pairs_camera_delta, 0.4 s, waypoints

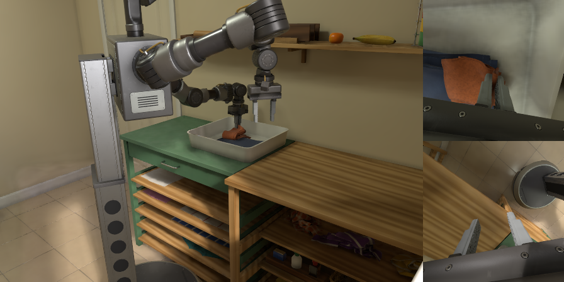R 186 -81 1309, 4 94 34, -99 8 -10, 48. L 149 -86 2098, -1 95 31, 85 -16 51, 7. Base. Camera 704, -4 -94 -34

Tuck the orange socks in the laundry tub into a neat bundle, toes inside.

R: position x=+0 y=+0 z=+0 | L: position x=+3 y=+1 z=+2 rotation rx=-0.2 ry=-0.5 rz=+0.2 grip=+1 | base forward=+0 left=+0 turn_left=+0.0
